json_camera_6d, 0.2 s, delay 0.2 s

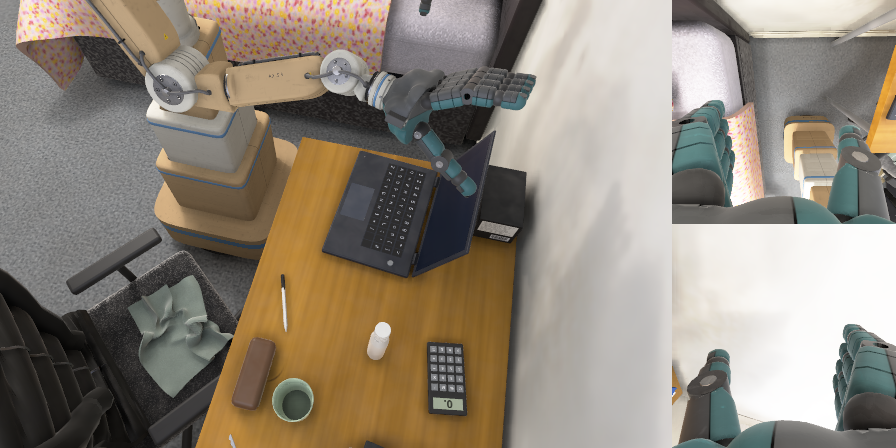R 244 -137 754, 86 47 -20, 23 -71 -67, 156, tips 0 -96 181, 43 93 184, 14 93 184, -14 93 184, -43 93 184. L 248 -635 1219, 0 46 89, -24 86 -44, 156, tips 0 97 180, 43 -93 183, 14 -93 183, -14 -93 183, -43 -93 183. Camera 1055, 0 -46 -89
{"right": {"position": [0.244, -0.137, 0.754], "rotation": [0.457, -0.531, 0.714, 0.226, -0.707, -0.671], "gripper": 0.156, "thumb": [0.000, -0.096, 0.181], "index": [0.043, 0.093, 0.184], "middle": [0.014, 0.093, 0.184], "ring": [-0.014, 0.093, 0.184], "little": [-0.043, 0.093, 0.184]}, "left": {"position": [0.248, -0.635, 1.219], "rotation": [0.972, 0.210, -0.107, -0.236, 0.864, -0.445], "gripper": 0.156, "thumb": [0.000, 0.097, 0.180], "index": [0.043, -0.093, 0.183], "middle": [0.014, -0.093, 0.183], "ring": [-0.014, -0.093, 0.183], "little": [-0.043, -0.093, 0.183]}}

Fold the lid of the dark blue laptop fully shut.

{"right": {"position": [0.250, -0.132, 0.809], "rotation": [0.438, -0.575, 0.691, 0.355, -0.595, -0.721], "gripper": 0.156, "thumb": [0.000, -0.096, 0.181], "index": [0.043, 0.093, 0.184], "middle": [0.014, 0.093, 0.184], "ring": [-0.014, 0.093, 0.184], "little": [-0.043, 0.093, 0.184]}, "left": {"position": [0.248, -0.635, 1.220], "rotation": [0.972, 0.210, -0.108, -0.236, 0.863, -0.446], "gripper": 0.156, "thumb": [0.000, 0.097, 0.180], "index": [0.043, -0.093, 0.183], "middle": [0.014, -0.093, 0.183], "ring": [-0.014, -0.093, 0.183], "little": [-0.043, -0.093, 0.183]}}
